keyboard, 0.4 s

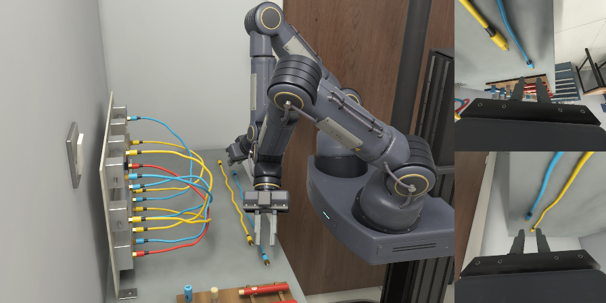R 24 673 1371, -34 71 62, -88 0 -48, 23. L 91 672 932, -6 70 -71, 98 -11 -19, 23. Base. Camera 727, 0 42 91, 100 0 0

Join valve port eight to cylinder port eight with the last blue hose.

R> f38 w1 L> f37 w2
